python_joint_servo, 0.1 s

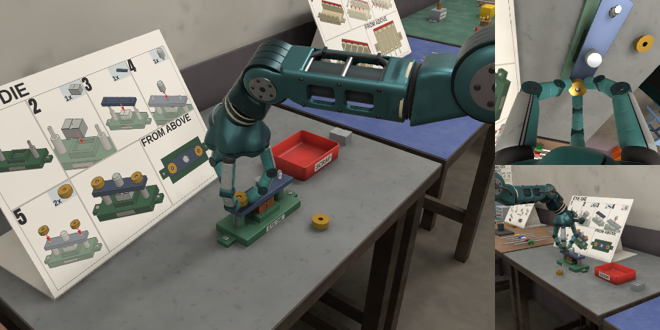R joints -30 7 82 -19 -53 -150, 441 177 76, 0 -1 -100, -99 -12 0, 22, tips 0 -19 150, 17 10 150, -17 10 150. Torso joints 828. Base. Camera -129 558 549, 70 -49 -52, -57 -82 0
arm.servo_j([-0.529, 0.118, 1.429, -0.332, -0.917, -2.621])
arm.gripper.move(0.022)
arm.move_thumb(0.000, -0.019, 0.150)
arm.move_index(0.017, 0.010, 0.150)
arm.move_middle(-0.017, 0.010, 0.150)
torso.move(0.828)
base.move(0.000, 0.000, 0.000)

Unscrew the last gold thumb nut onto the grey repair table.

arm.servo_j([-0.480, 0.105, 1.447, -0.125, -0.866, -2.946])
arm.gripper.move(0.021)
arm.move_thumb(0.000, 0.010, 0.132)
arm.move_index(-0.020, -0.012, 0.118)
arm.move_middle(0.020, -0.011, 0.118)
